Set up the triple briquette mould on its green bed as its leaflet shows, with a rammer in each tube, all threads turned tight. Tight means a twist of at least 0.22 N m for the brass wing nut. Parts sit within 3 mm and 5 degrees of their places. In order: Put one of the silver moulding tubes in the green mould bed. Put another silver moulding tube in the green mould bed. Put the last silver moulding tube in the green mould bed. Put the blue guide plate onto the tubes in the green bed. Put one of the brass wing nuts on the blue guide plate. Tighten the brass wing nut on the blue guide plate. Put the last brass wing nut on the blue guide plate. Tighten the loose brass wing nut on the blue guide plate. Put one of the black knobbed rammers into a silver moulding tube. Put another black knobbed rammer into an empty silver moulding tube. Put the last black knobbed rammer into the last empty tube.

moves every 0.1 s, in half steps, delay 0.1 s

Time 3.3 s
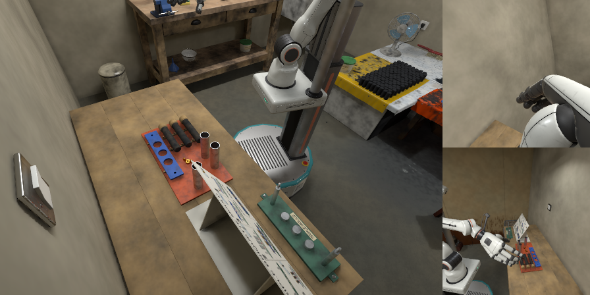C547 R466577518448561441422493562136t521485675i530648677m506649678r482650673l460647646e629557551

hold
Ri499500500m500498500
Ri497500500m500473498r500485502l500497502
Ri494500500m501437479r501441491l502469509
Ri493500499m502425446r502418458l509424494
Rm503449441r503434425l510416453
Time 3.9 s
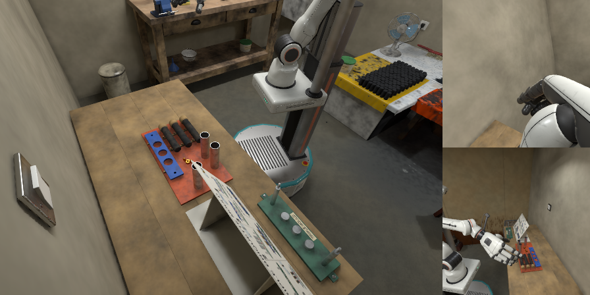C547 R466577518448561441422493562125t521485675i526649677m506613672r482622673l461636651e629557551

Rm502481460r502473443l505453435
Rm501496486r501495474l502490452
Rm500499491r501500496l500501485
Rr501500497l501500497
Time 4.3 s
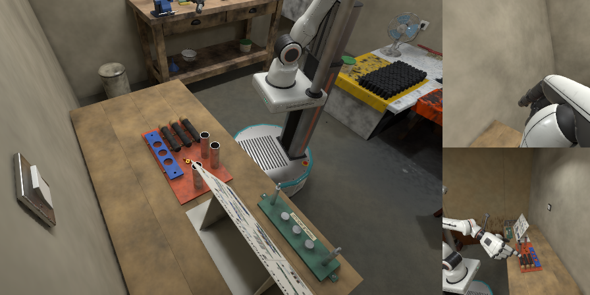C547 R466577518448561441422493562097t521484675i522643678m509562612r485557601l469555591e629557551

Rr500500497l500500497 B500502504
Rm500500499r500500497l501500497 B501506516
Rr500500497l500500498 B503512531
Rr500500497 B504517544
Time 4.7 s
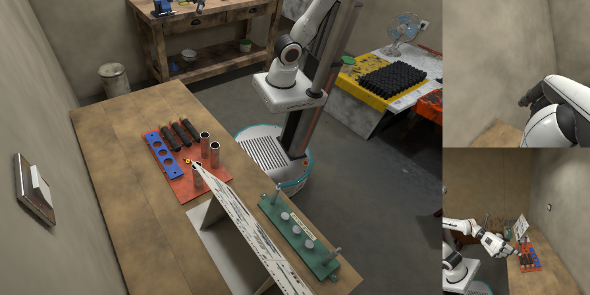C547 R467577514449561439420493560097t521484675i522643678m509562606r486556597l470555586e629557550

B504522556
Rr500501499 B504525564
B504527569
B504528571
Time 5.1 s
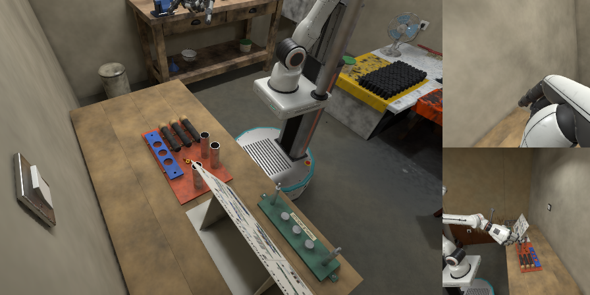C547 R475577483459561432412493547097t521484675i522643678m509562606r486557594l470555585e630557545

B504526567
B504524561
B503520552
B502515539
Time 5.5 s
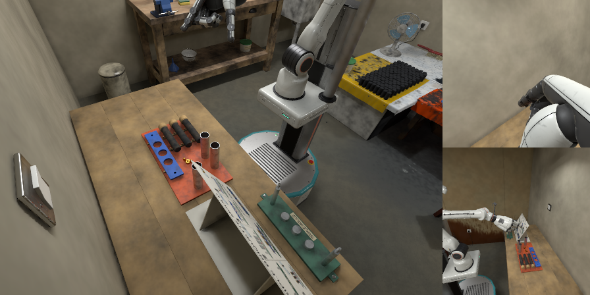C547 R494577447474561425404493528097t521484675i522643678m509562606r486557594l470555585e632557539

B502509525
hold
hold
hold
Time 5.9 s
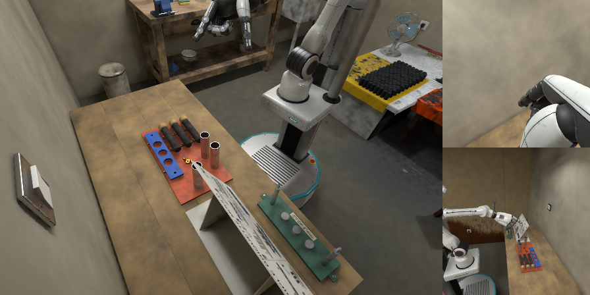C547 R503577434480561424402493520097t521484675i522643678m509562606r486557594l470555585e633557537

hold
R499502497502498501500i500501500
R498518488516494503500t500506501i500496500
R499536476530488506500t500511501i500490500
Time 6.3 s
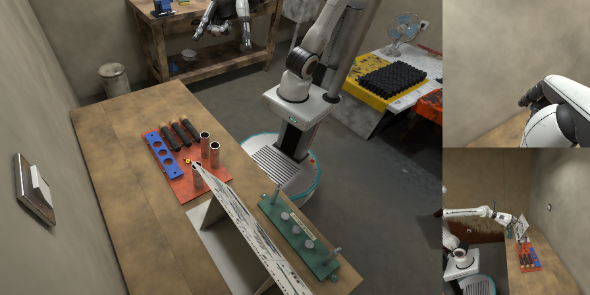C547 R503578434480561424402493519097t521484675i522643678m509562606r486557594l470555585e633556537

R498550464540482508500t500514501i500488500
R497558462546478509500t500513500i500489500
R498560460548478510500t500513500i500488500
R500562459547478512500t500512500i500489500
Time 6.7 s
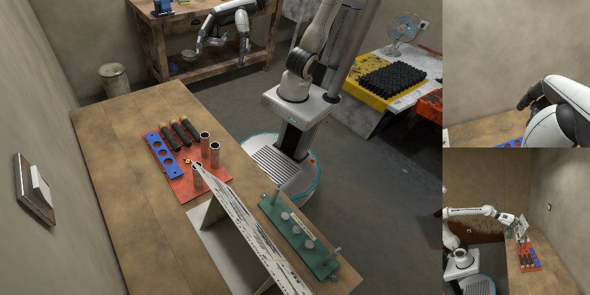C547 R502589428484580442401484504074t522500677i522629678m509562606r486557594l470555585e623553535

R500564459545476511500t500512500i500489500
R498566458545476511500t500511500i500489500
R498566458545476511500t500510500i500488500
R503566458545478511500t500510500i500489500
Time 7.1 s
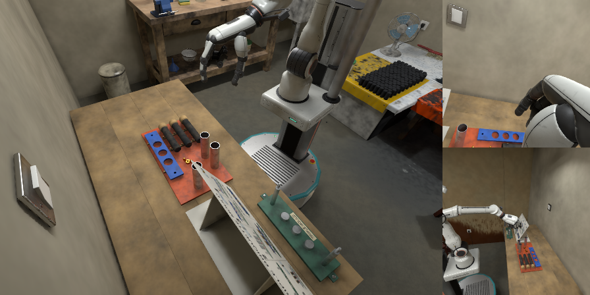C547 R502604421484595472405478480051t522516677i522614678m509562606r486557594l470555585e611549527

R502566460545478513500t500510500i500495500
R502566460545478513500t500502500i500496500r500500499l500500499
R504570460546478513500t501513498i501483497m500500497r500500497l501501497
R504572460546478513500t500502500i500499500m500501500r499500500l501500500
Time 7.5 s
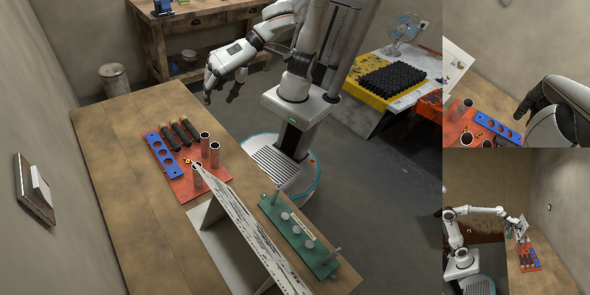C547 R502619413478597504412482456035t522527677i522604678m509562606r486557594l470555585e600547515

R503572462546478513500t500509499i500494499m500500499r500500499l501500500
R504572465544478514500t499497501i499508501m500500502r500500501l500500501
R501578468542478514500
R494582478540480513500
